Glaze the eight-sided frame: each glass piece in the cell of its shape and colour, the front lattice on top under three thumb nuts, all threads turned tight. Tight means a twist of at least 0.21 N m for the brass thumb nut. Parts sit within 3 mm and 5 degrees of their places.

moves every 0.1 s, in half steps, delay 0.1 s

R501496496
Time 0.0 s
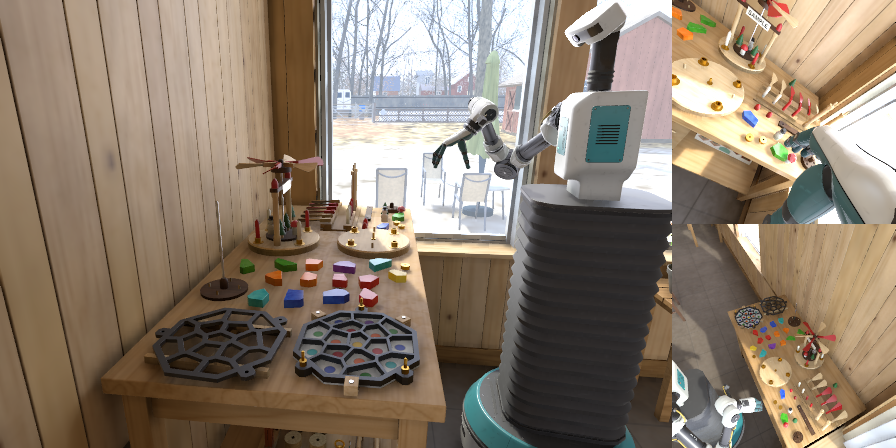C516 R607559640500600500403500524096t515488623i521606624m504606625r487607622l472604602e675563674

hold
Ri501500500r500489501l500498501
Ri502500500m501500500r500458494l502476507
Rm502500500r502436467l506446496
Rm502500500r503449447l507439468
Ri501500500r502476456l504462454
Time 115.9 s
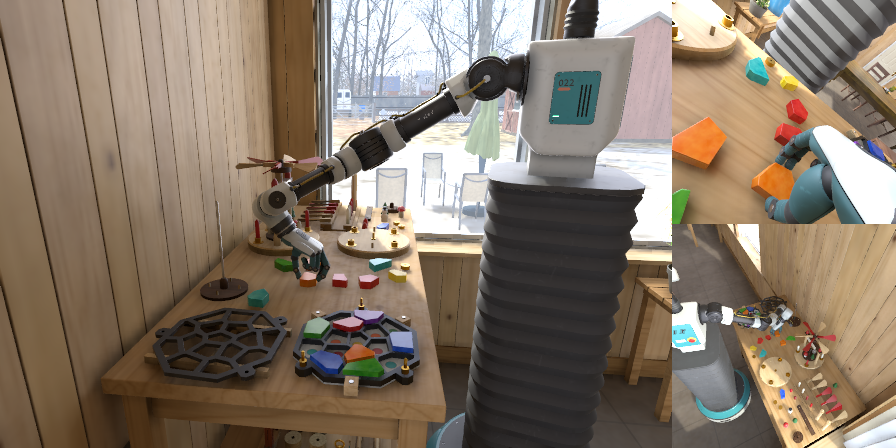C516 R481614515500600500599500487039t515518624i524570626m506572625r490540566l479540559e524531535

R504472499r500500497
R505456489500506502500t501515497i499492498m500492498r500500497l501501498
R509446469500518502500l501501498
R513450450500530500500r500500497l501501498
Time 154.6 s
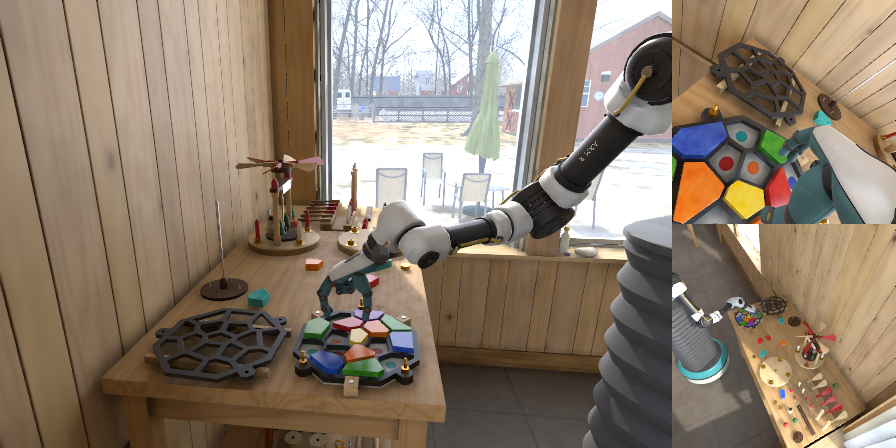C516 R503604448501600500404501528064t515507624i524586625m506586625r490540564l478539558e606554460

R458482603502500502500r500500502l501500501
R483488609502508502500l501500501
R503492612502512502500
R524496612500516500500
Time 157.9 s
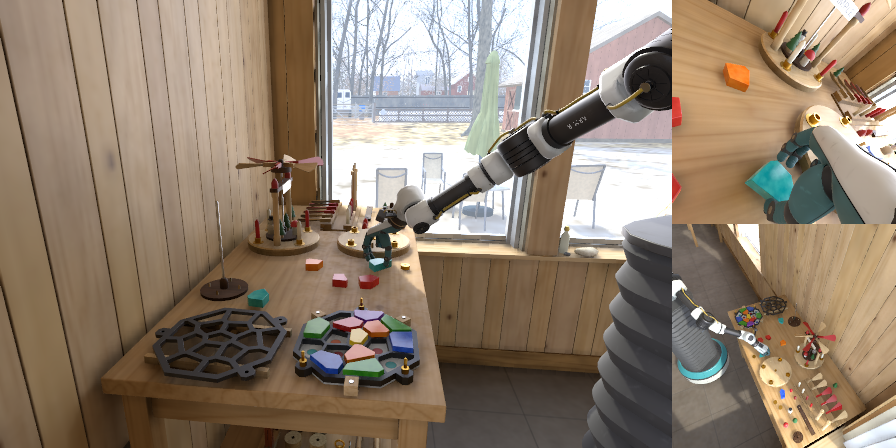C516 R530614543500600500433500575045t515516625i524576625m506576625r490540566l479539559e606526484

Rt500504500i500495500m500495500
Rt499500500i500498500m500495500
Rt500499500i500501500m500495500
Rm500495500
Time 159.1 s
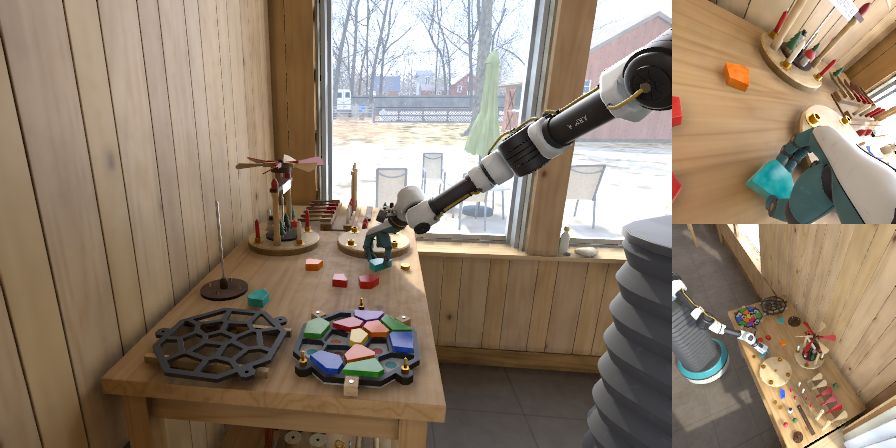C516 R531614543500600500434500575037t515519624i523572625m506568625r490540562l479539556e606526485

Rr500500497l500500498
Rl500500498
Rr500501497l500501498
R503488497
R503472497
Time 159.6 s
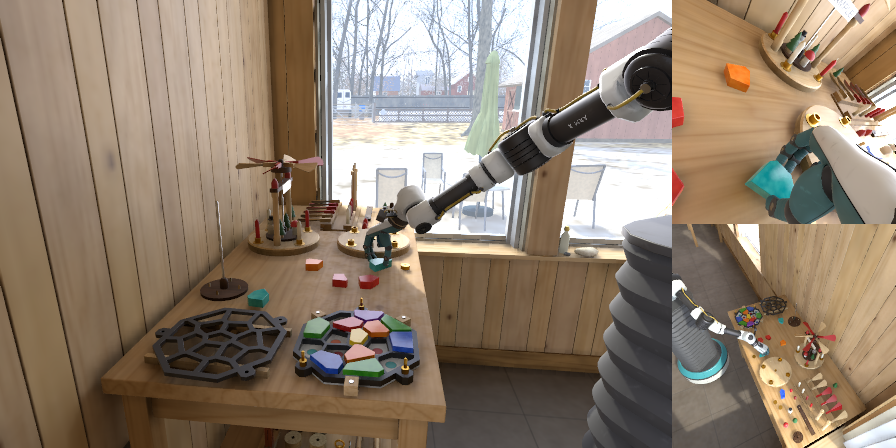C516 R531614543500600500433500575036t515519625i523572625m506568625r490540559l479540553e606525485

R497460487r500501498l500501498
R482454461500502500500
R468458431500504500500
R454462405500506500500t502515497i500493499r499501499
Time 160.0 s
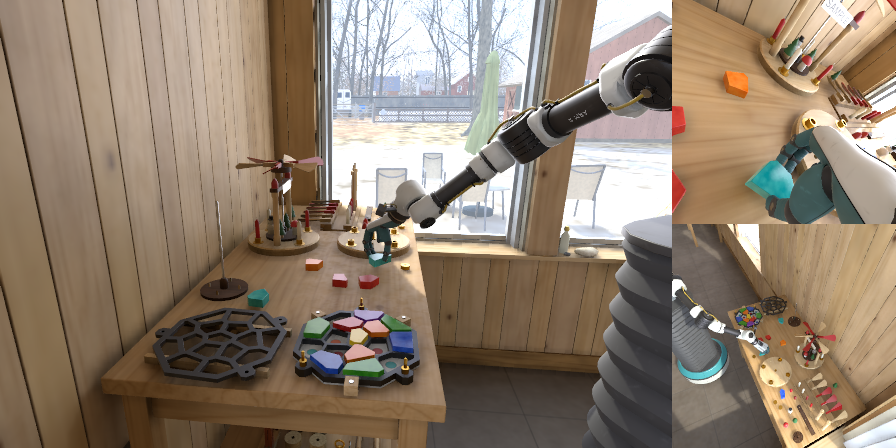C516 R529608540500600500434500575036t515519625i523572625m506568625r490541556l478541551e606514490

R449468390500508500500
R449470382500508500500
R460472380500506500500
R475478375498504500500
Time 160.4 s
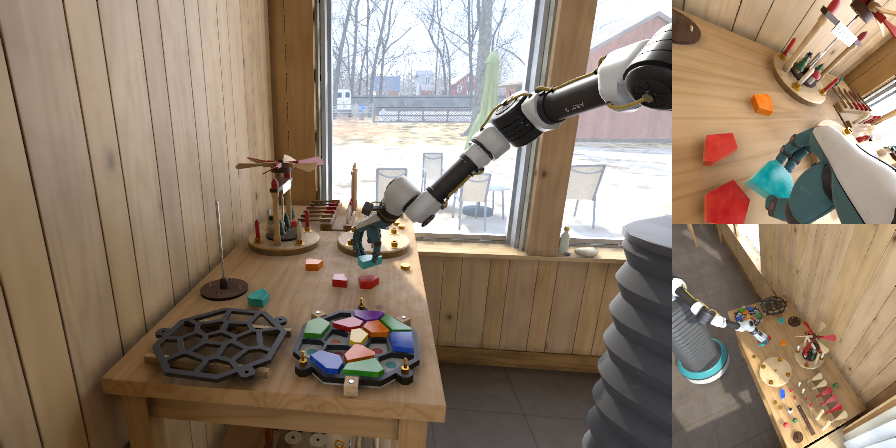C516 R520604522500600501437499578036t515519624i524572625m506568625r490542556l478542551e602509490

R490482373
R501488371
R504490372500500500500
R505492370500502500500
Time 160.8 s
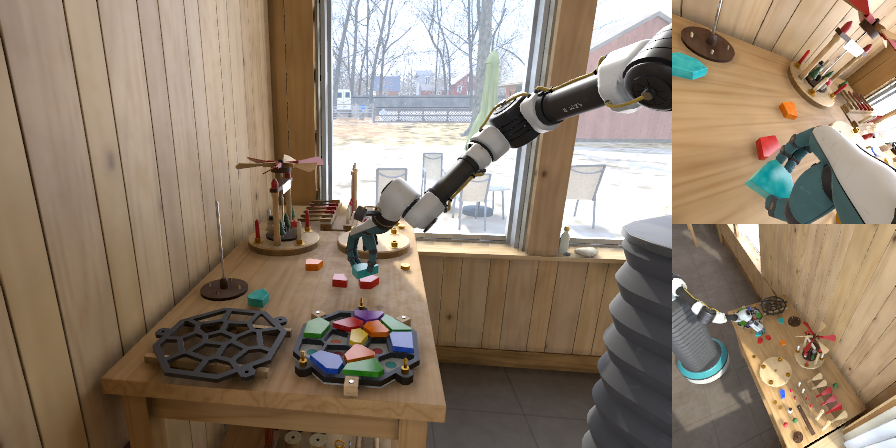C516 R516601496500600500439500579036t515519624i524572625m506568625r490542556l478542551e604515489

R505492370
R507494368
R511498369500498498500
R517502371500496498500
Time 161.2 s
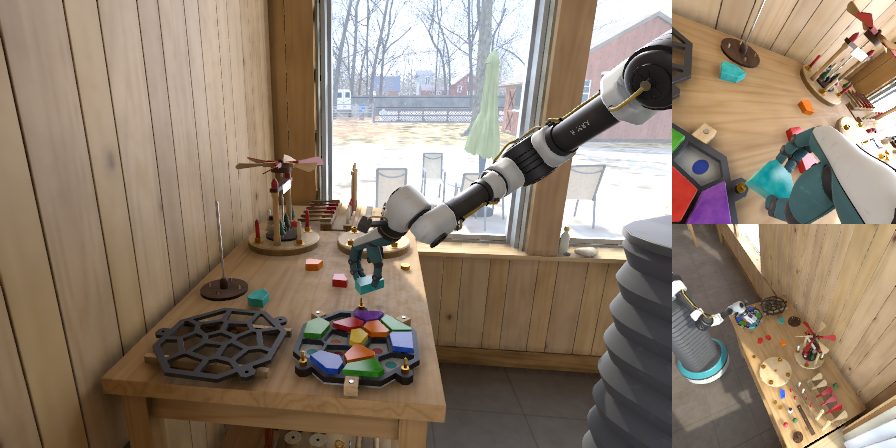C516 R518600472500600500439500580036t515519624i524572625m506568625r490542556l478542551e610540475

R520506373
R523508372500496500500
R521506371
R521506371498496500500
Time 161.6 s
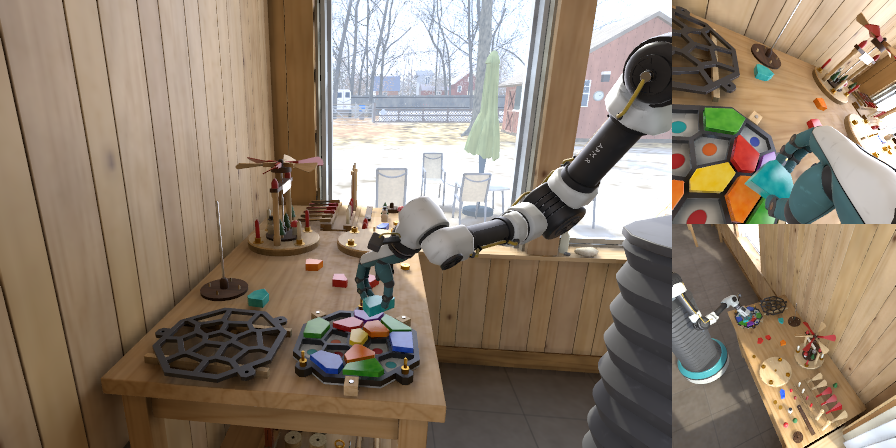C516 R521601451500600501438500578036t515519624i524572625m506568625r490542556l478542551e613557458

R522506378498496500500
R521506390500496500500
R516508409500496500500
R509514443
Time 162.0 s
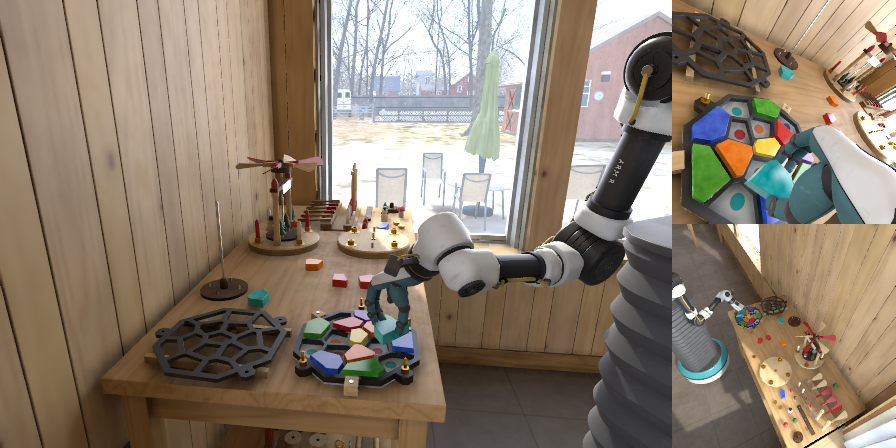C516 R525603426500600501436500577036t515519624i524572625m506568625r490542556l478542551e618569426

R506518475
R501510494
hold
hold
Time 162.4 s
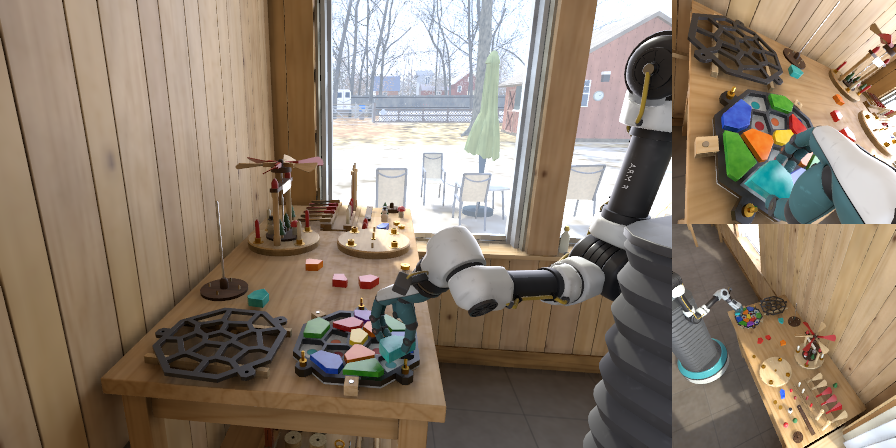C516 R526606421500600500435500576036t515519624i524572625m506568625r490542556l478542551e619570422

hold
hold
hold
R500500500
R500500502
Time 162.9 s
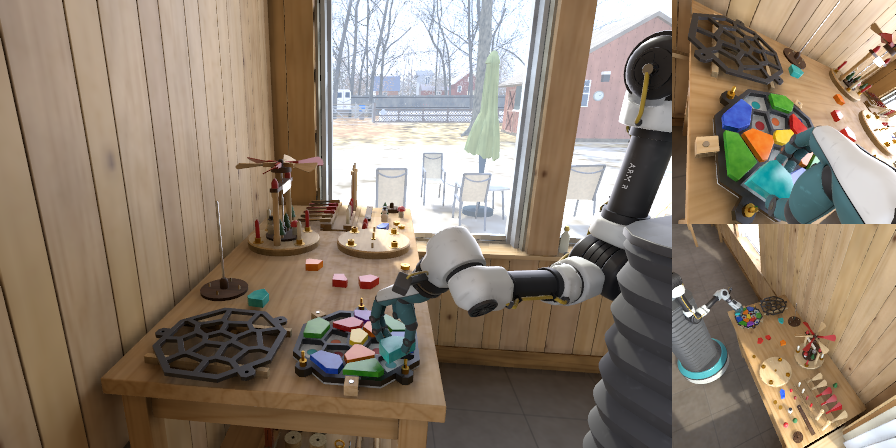C516 R526606421500600500435500576036t515519624i524572625m506568625r490542556l478542551e619570422

hold
hold
hold
R500508500
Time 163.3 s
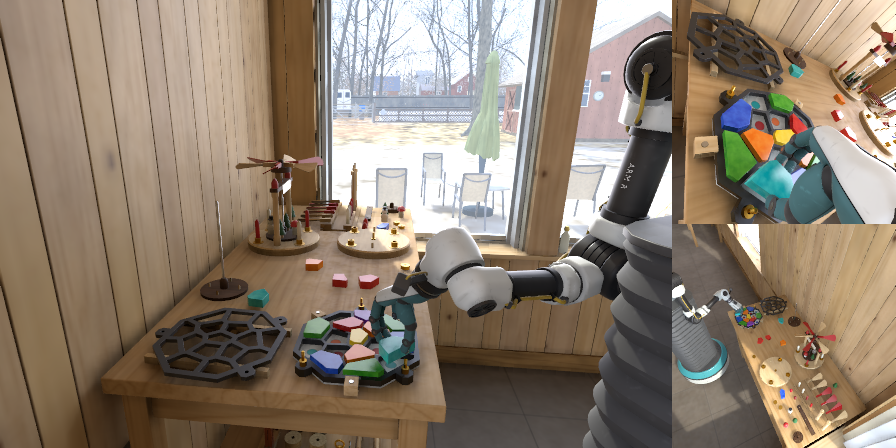C516 R526606421500600500435500576036t515519624i524572625m506568625r490542556l478542551e619570422

R502518500
R502522500
R500516498
R500512498
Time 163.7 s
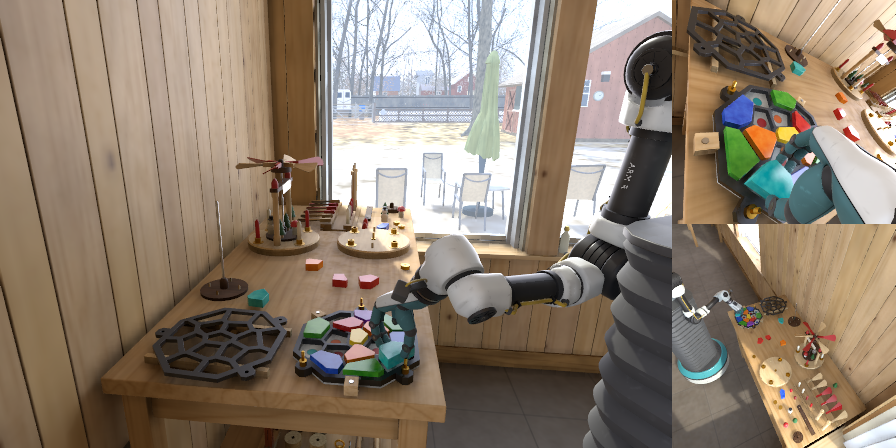C516 R526610422500600500435500576036t515519624i524572625m506568625r490542556l478542551e620570422

R500512498
R500510498
R500508498
hold
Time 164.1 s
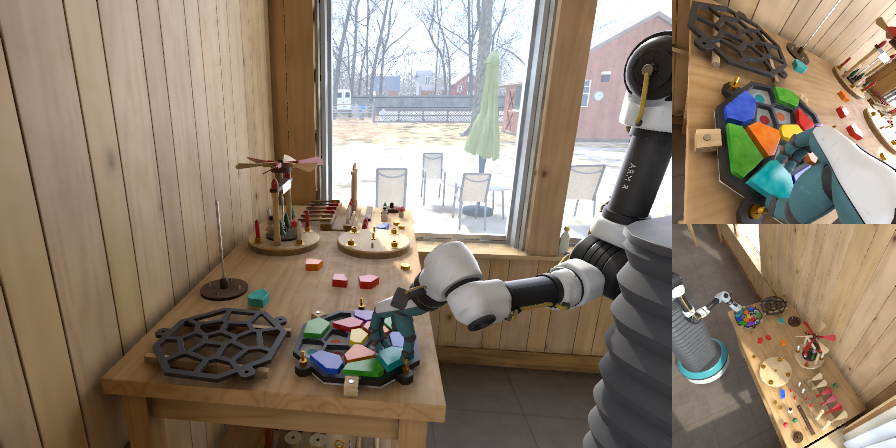C516 R526612421500600500435500576036t515519624i524572625m506568625r490542556l478542551e620570422

R502500498
hold
hold
R500496498
Rt500507499i499496499m500496499
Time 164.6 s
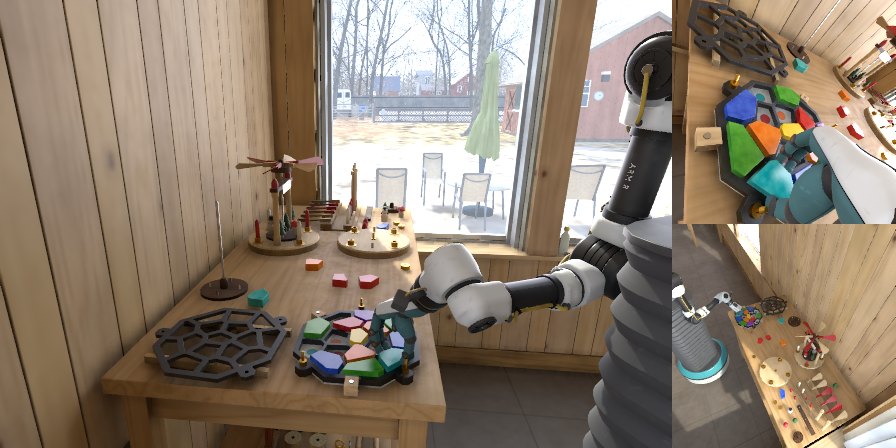C516 R526613422500600500435500576036t515519624i524572625m506568625r490542556l478542551e620570422

Rt499500500i500499500m500499500
Rt500498500i500502500m500502500
Rt500496500i500504500m500504500
R500488498t500491500i500511500m500514500r500499502l500499501
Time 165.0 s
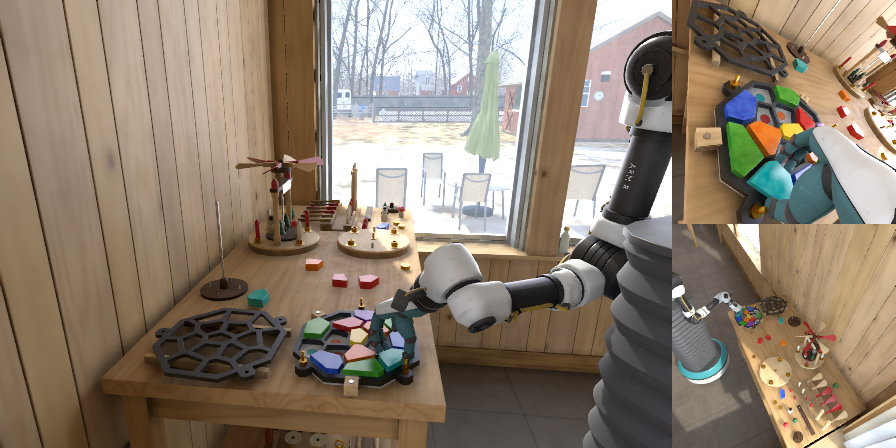C516 R526613422500600500435500576040t515517625i524573625m506570626r490542556l478542551e620570422

R500474500t500488500i500513500m500517500r500499506l501497503
R498460516t500492500r500499505l501498505
R499452543500502500500t500497500i500504500m500506499
R497456577500504500500r500500502l500500502
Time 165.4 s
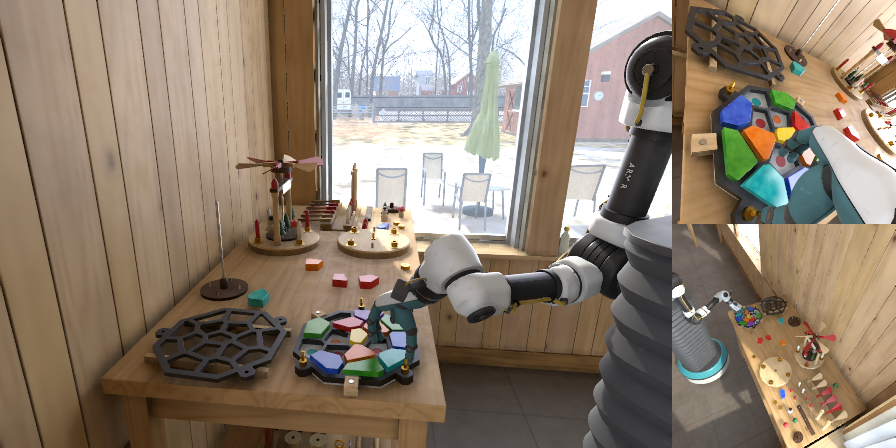C516 R526607425500600500435500576066t515506625i524587625m506587626r490541561l479539555e619569427

R495468603500504500500t500501500r500500502l500500502
R493480620500504500500
R494490624500504500500r500500502
R494494624500506500500m500499500r500500502l501500502
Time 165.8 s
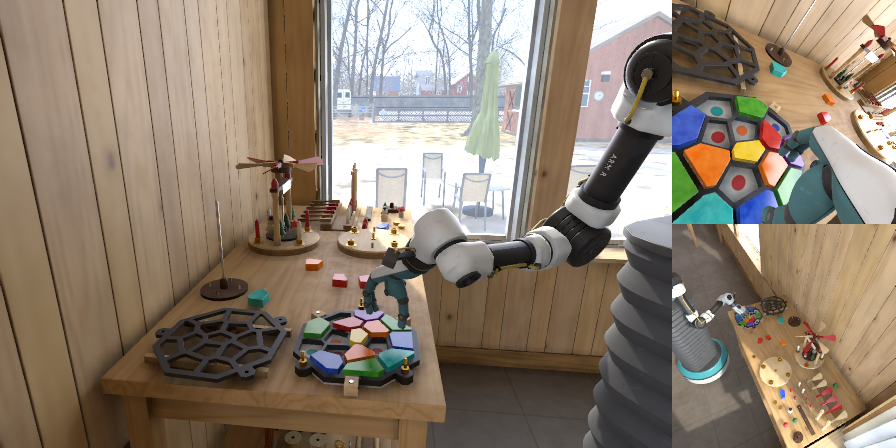C516 R524603446500600500437500578065t515507625i524586626m506587625r490541563l478539557e617560454

R494496624r500500502
R493494623502506500500r500500502
R493494623502506500500l500500501
R492496625502506500500
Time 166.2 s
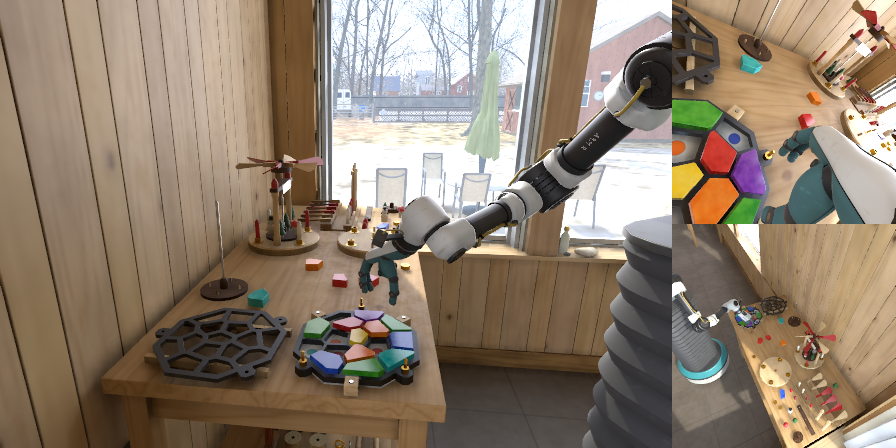C516 R523603467500600500440500580064t515507625i524586626m506586625r490541566l479539559e614544473

R492496625500504500500
R492496625500504500500
R493494623502506500500
R492496617
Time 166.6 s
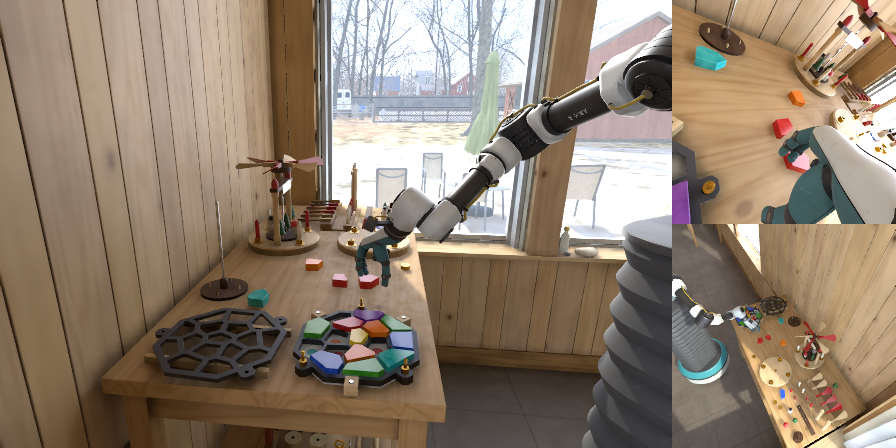C516 R522604494500600500443500582064t515507625i524586626m506586625r490541566l479539559e604511490

R493502605502504500500
R496510581
R501518549500502500500
R503518521
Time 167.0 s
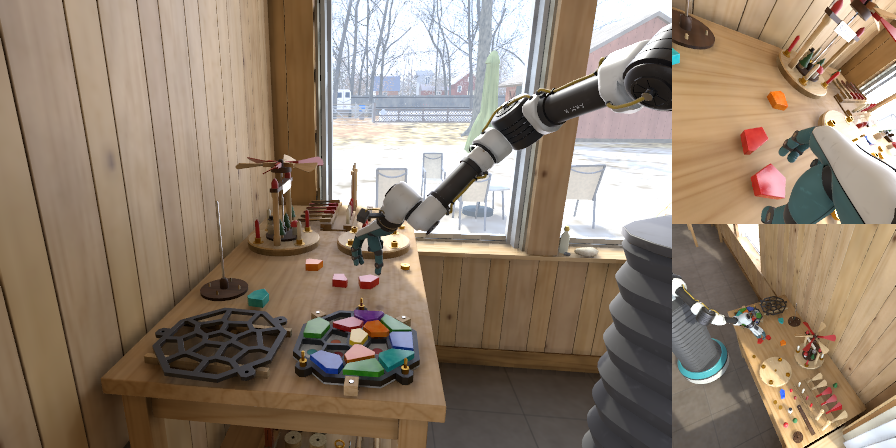C516 R520606511500600500445500583064t515507625i524586626m506586625r490541566l479539559e604514489

hold
hold
hold
R500496498
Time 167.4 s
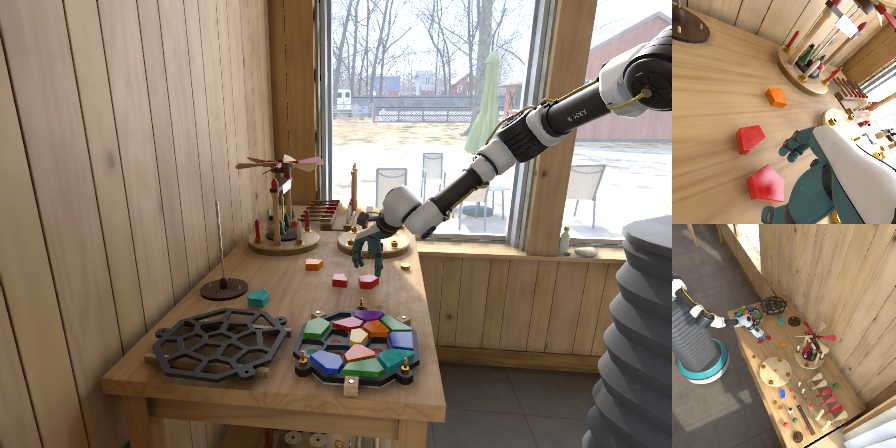C516 R521608512500600500445500583064t515507625i524586626m506586625r490541566l479539559e606518488

hold
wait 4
R501494496
hold
hold
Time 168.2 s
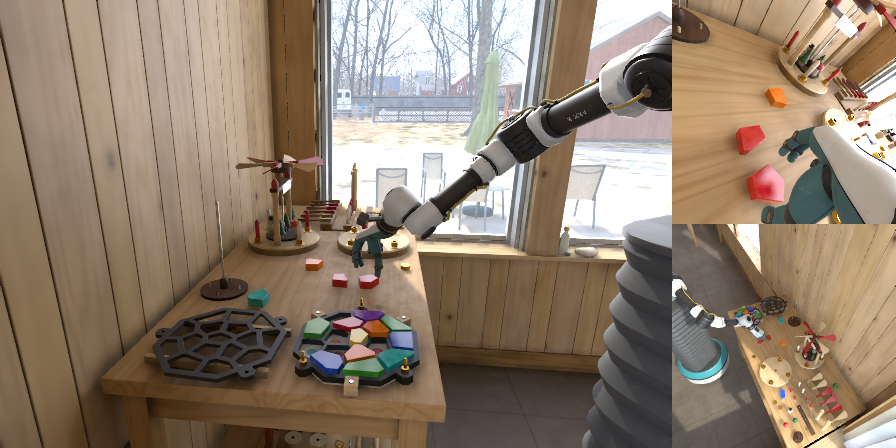C516 R521608512500600500445500583064t515507625i524586626m506586625r490541566l479539559e606518488

hold
R502510498t500504500i500496500m500495500
R502526498
R503532497t500504500i500495500m500495500
R501524496t500504500i500495500m500495500
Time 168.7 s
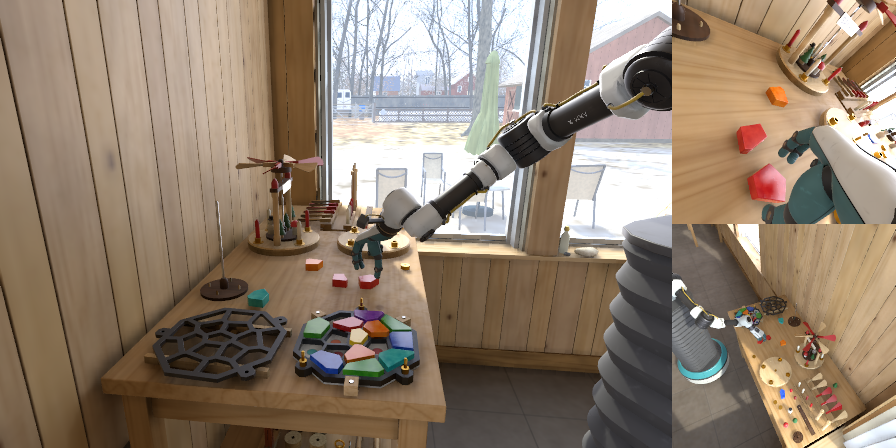C516 R521610512500600500445500583059t515510625i524584626m506583625r490541566l479539559e607523486

R501512496t500504500i500495500m500495500
R500506498t500504500i500495500m500495500
Rt500504500i500495500m500495500
Rt500504500i500494500m500495500
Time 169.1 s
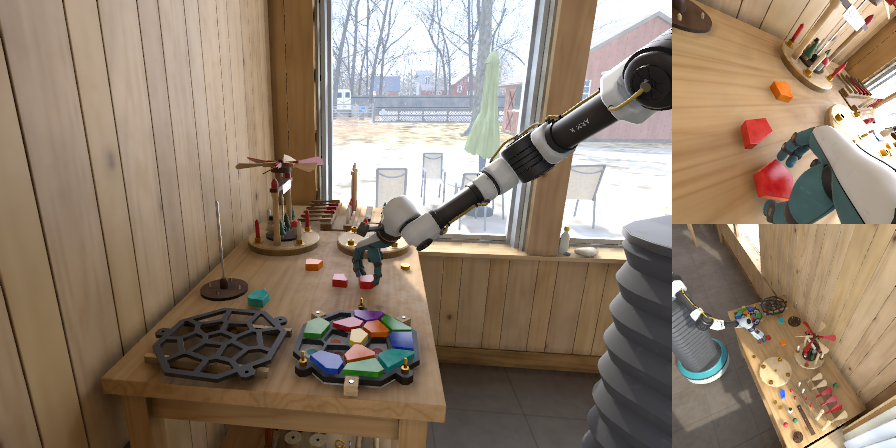C516 R521614512500600500445500583048t515514625i524578626m506577625r490541566l479539559e608529483

Rt500504500i500494500m500495500
Rt500505500i500497500m500495500
Rt500500499i499500500m500495500
Rt500501500i499497500m500499500
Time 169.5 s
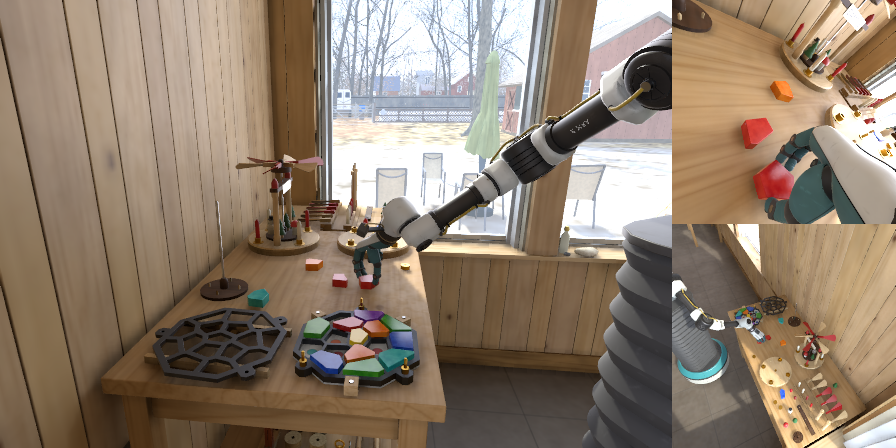C516 R521614512500600500445500583041t515516625i524573626m506571625r490541566l479539559e608530483

Rt501507499i499494499m500498499r500500499
Rt501514498i500492498m500497498r500500497l501501498
Rt501518497i499492498m500494498
R501486496r500500497l501500497
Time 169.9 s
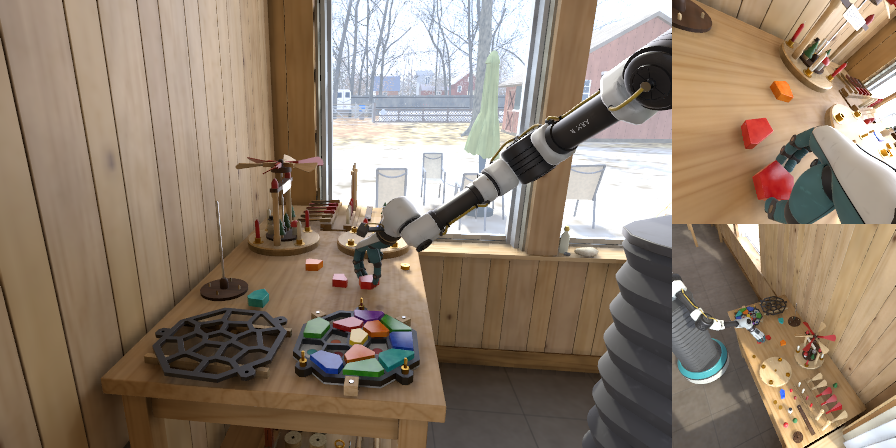C516 R521614512500600500445500583039t515517624i524572626m506570625r490541565l479539559e608530483

R501472496i499491498r500500497l500500498
R495452487502496500500l500500498
R489436469502490500500r500500497l500500498
R479432440500482500500
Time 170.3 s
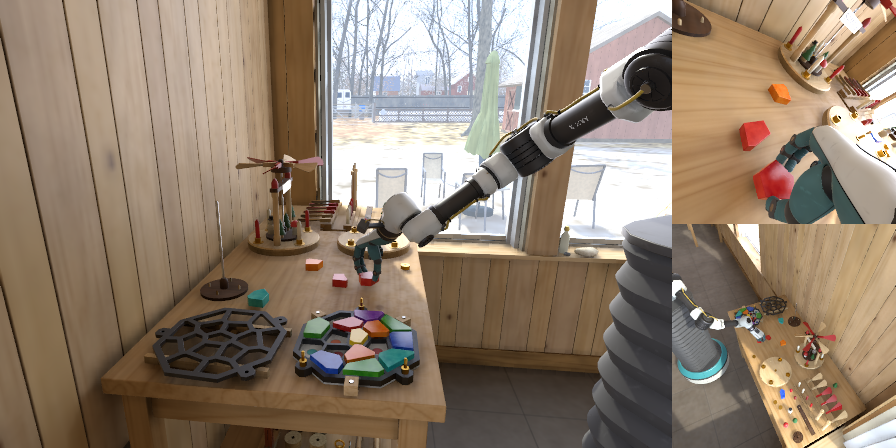C516 R521611511500600500444500583038t514518624i524572625m506570625r490541561l479540556e607524486

R471442411498476500500t502516497r500501497l501501498
R465458392498470498500
R463472385500468498500r500501497l500501498
R463482381500466500500
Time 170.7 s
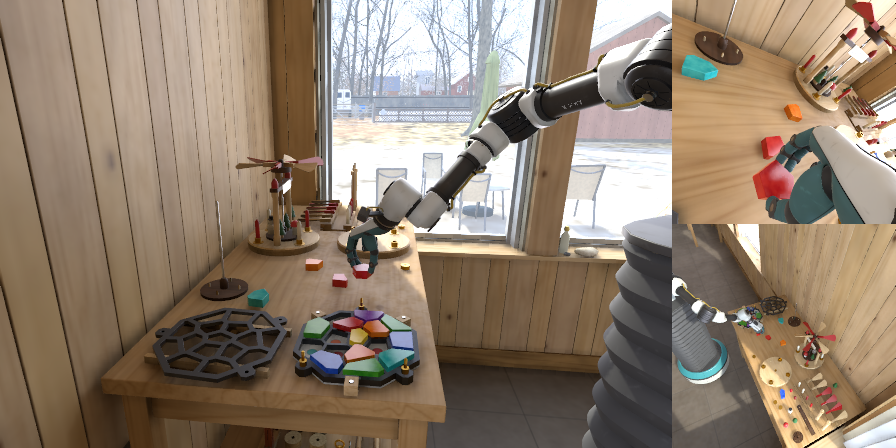C516 R515600497500600500433500574038t514518624i524572625m507570625r490541558l479540553e600507490

R466488378500466500500
R474492379500466500500m499494498r500501499l500501499
R483494377500468500500
R495498376500470500500
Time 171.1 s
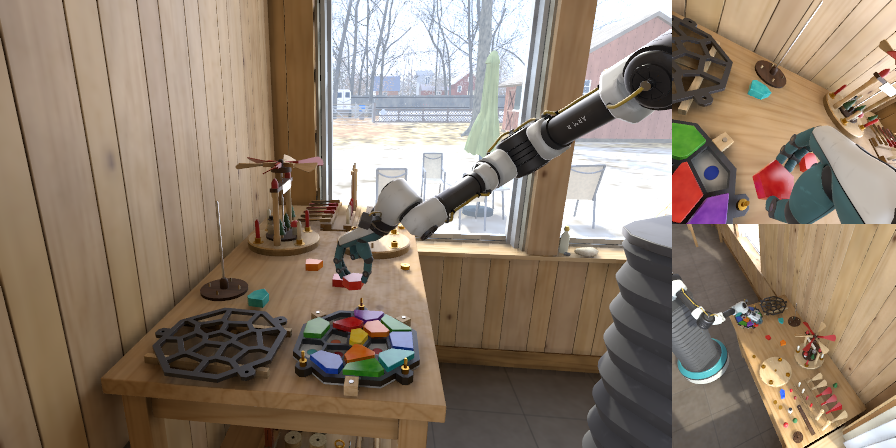C516 R509598472500600500417500556038t514518624i524572625m506570625r490542556l478541552e606533480

R510500375500472500500
R525504381500476500500
R540506386500478500500
R546512396498482500500
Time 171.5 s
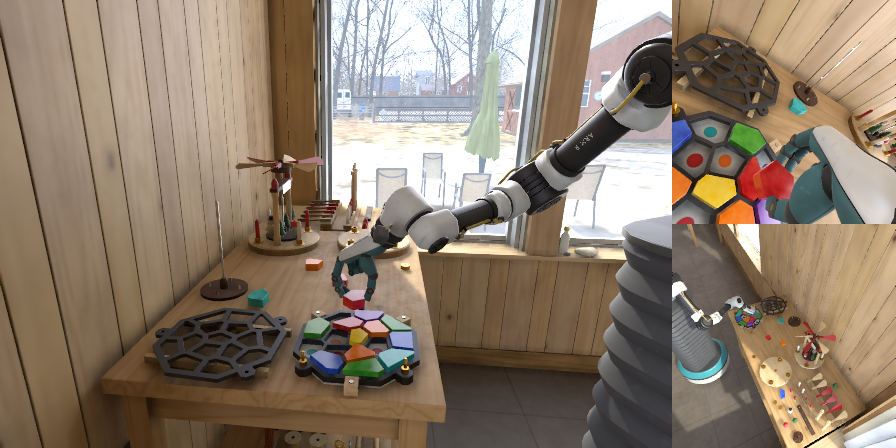C516 R511599449500600501409500540038t514518624i524572625m506570625r490542556l478542551e611550466

R546522408498484500500
R534528432500488500500
R522532458
R508524481
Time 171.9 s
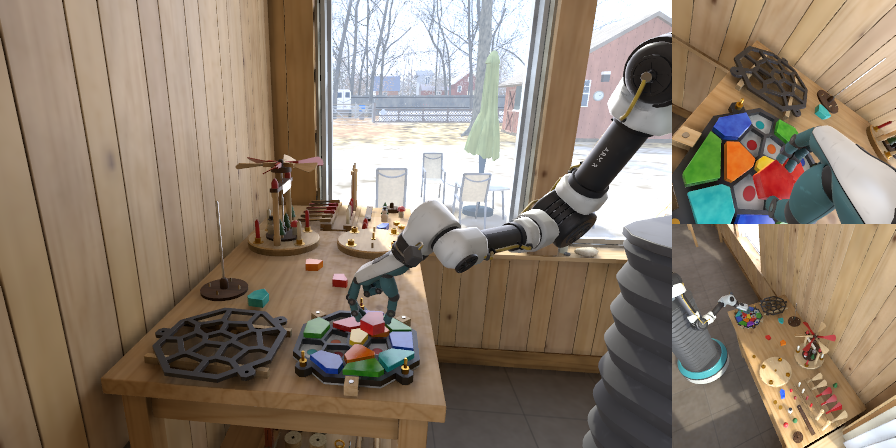C516 R518603434500600501405500531038t514518624i524572625m506569625r490542556l478542551e618560453

hold
hold
R500498498
hold
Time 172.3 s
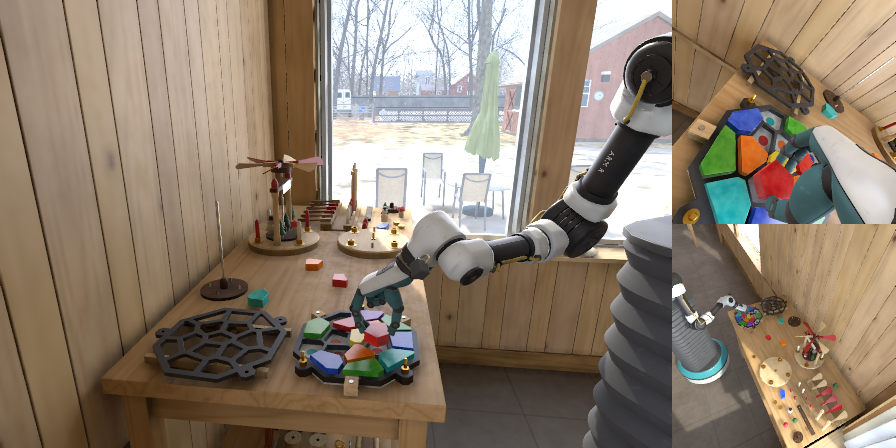C516 R519606432500600501405500531038t514518624i524572625m506570625r490542556l478542551e619561452

hold
R502506500498500500500
R504516501498502500500
R502520502498502500500
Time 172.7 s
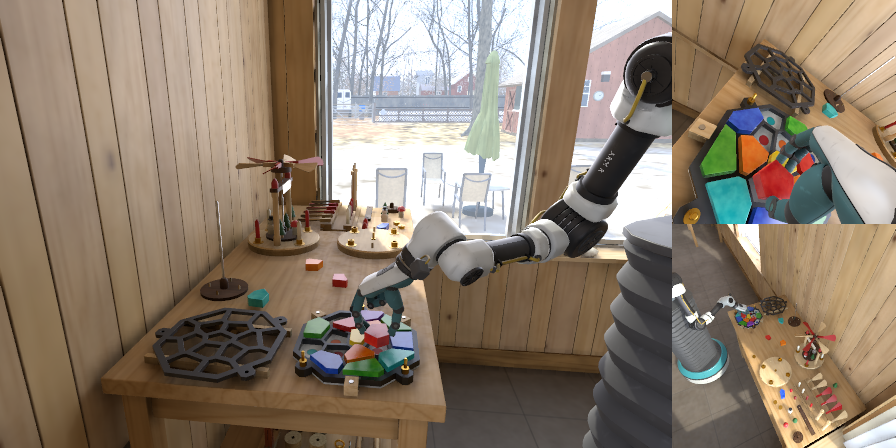C516 R519607432500600500405500531038t514518624i524572625m506570625r490542556l478542551e619561452

R502514498
R500506498
R500504498
hold
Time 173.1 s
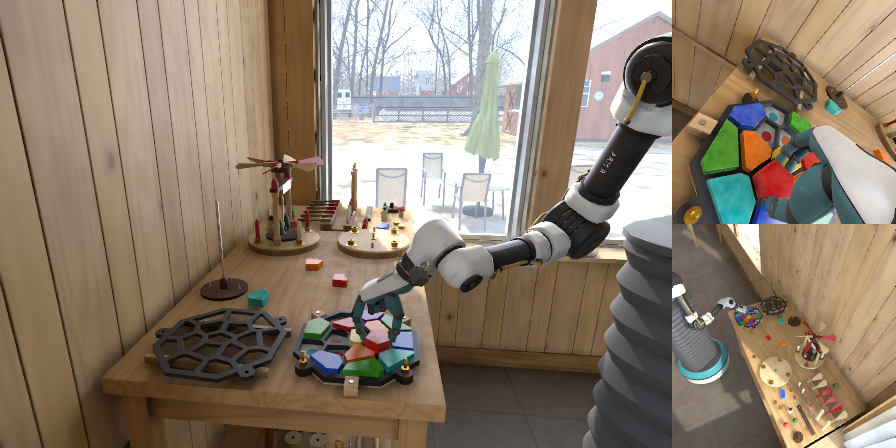C516 R519610433500600499405501532038t514518624i524572625m506570625r490542556l478542551e619561451

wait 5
R498498498
hold
hold
hold
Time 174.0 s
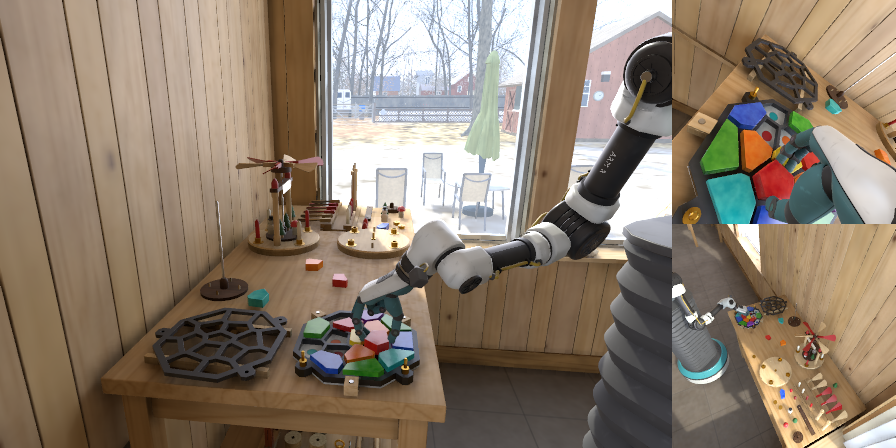C516 R519611433500600499405501532038t514518624i524572625m506570625r490542556l478542551e619561451

Rt502512499i499493499m500495499
Rt501504500i500498500m500498500
Rt500499500i500501500m500501500
R500494498t500497500i500503500m500503500
R498488502t500495500i500505500m500505500
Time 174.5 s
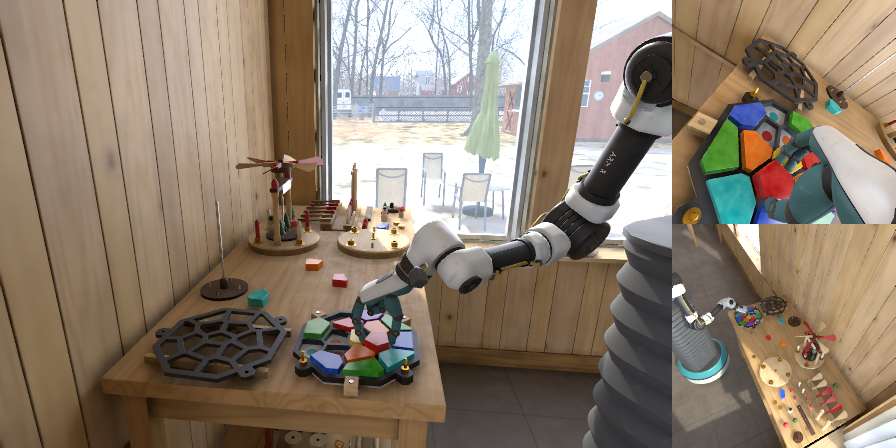C516 R519611433500600499405501532041t515516625i524573626m506570625r490542556l478542551e619561451

R491480510500498500500t500486500i500516500m500518500r500499502l500499501
R476480534500494500500t500490500i500513500m500516500r500498506l501498505
R458484558500488500500r500500505l500499504
R443490581502484500500r500499503l500499503
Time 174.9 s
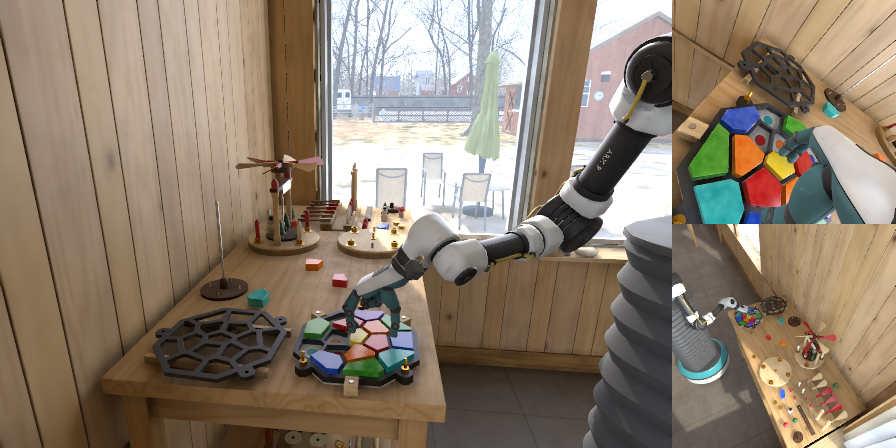C516 R515608438500600499404501528068t515505625i524588626m506587625r490541561l479540555e615557458

R434490592502482500500r500500502l500500502
R434488594502482500500
R435486590500482500500t500501500r500500502l500500502
R446486574500486502500r500500502
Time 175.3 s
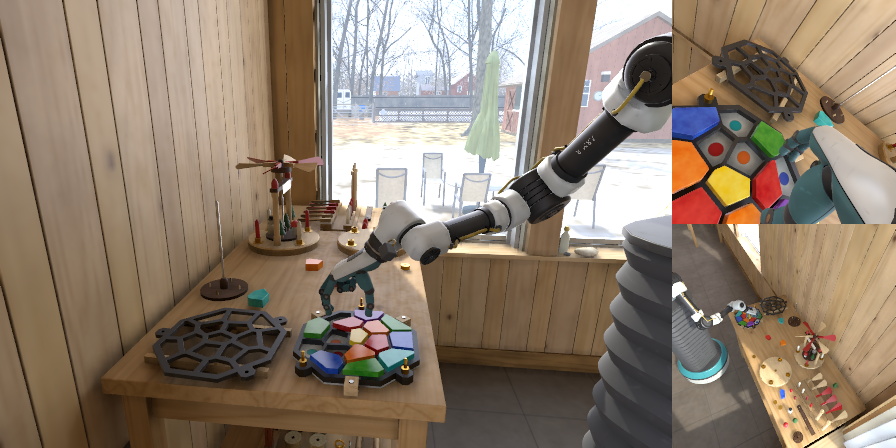C516 R504607454501600500402501518069t515505625i524588626m506588625r490541563l478540557e608548467

R461490555500490502500r500500502l500500502
R479492530502494502500r500500502
Rl501500501
R500496500l501499501
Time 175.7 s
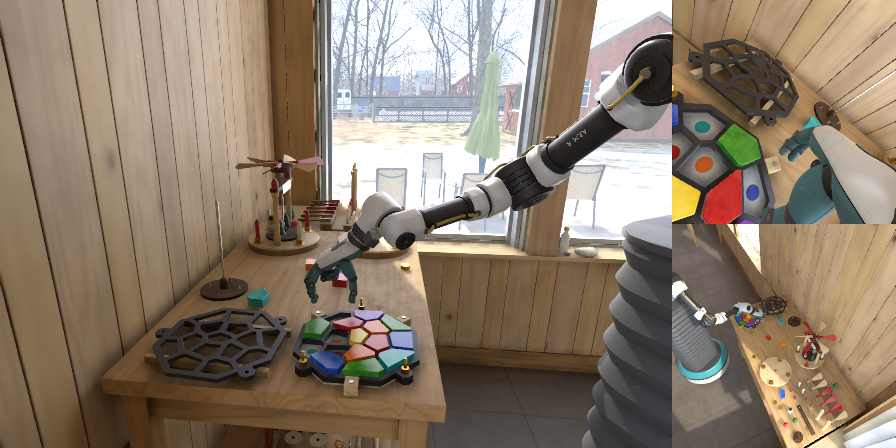C516 R497605464500600500401500512068t515505625i524588626m506588625r490541565l478540559e601542471

hold
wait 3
R500498498
hold
R501498496
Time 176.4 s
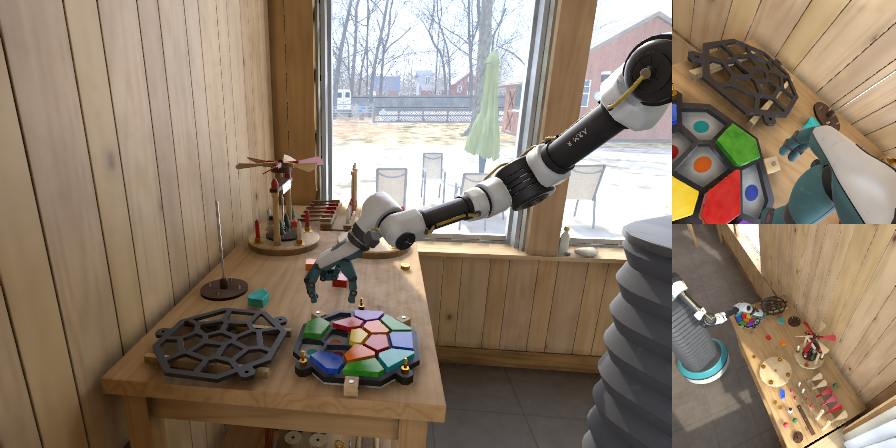C516 R497606464500600500401500512068t515505625i524588626m506588625r490541566l479539560e601542471

hold
hold
hold
B500499500
B499495500
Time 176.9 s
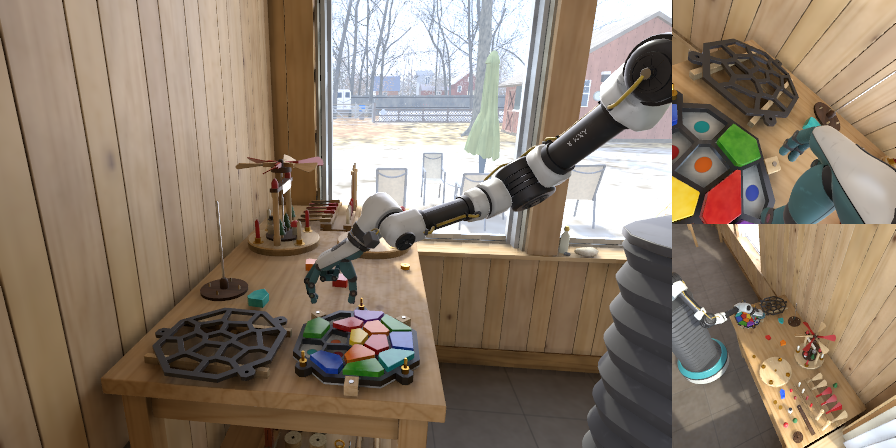C516 R497606464500600500401500512068t515505625i524588626m506588625r490541566l479539560e601542471

B498490500
B497485500
B496480500
B494474500
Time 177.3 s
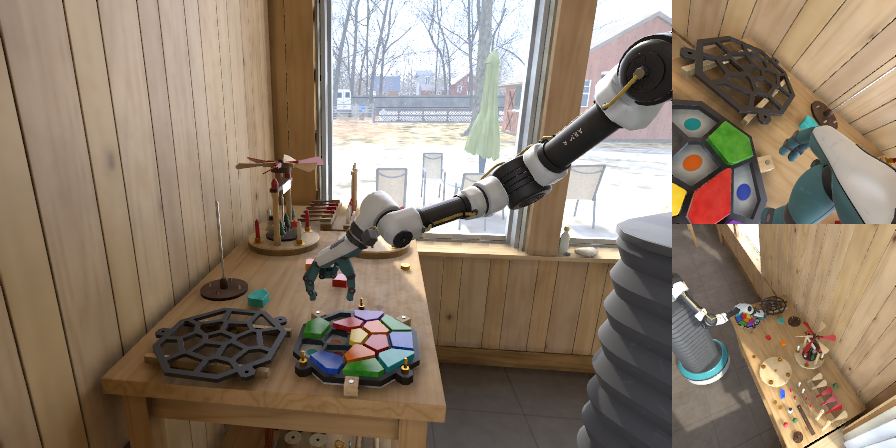C516 R496606469500600500401500512068t515505625i524588626m506588625r490541566l479539560e600542477

B493470500
B493466500
B493463500
B492460500
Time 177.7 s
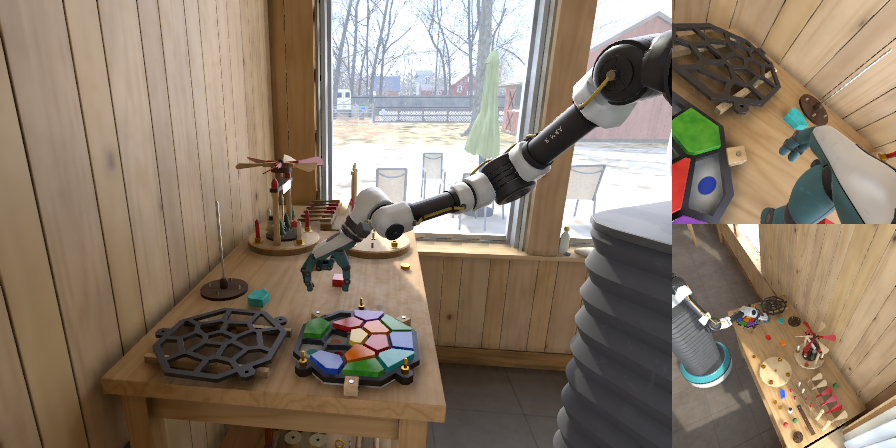C516 R494606481500600500401500512068t515505625i524588626m506588625r490541566l479539560e598542486

B491459500
B491456500
B491455500
B491455500
